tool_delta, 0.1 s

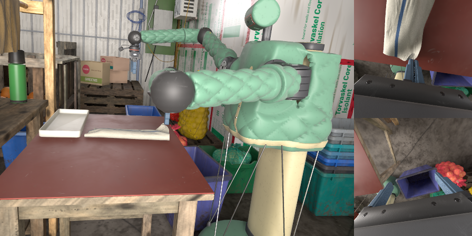R -272 151 1812, 0 100 0, -26 0 97, 110. L -20 321 1234, 0 100 0, -16 0 99, 1. Base. Camera 386, 2 24 97, 100 -9 0

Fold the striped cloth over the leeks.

R500500500500500500500 L500524526499500500501 B500500500
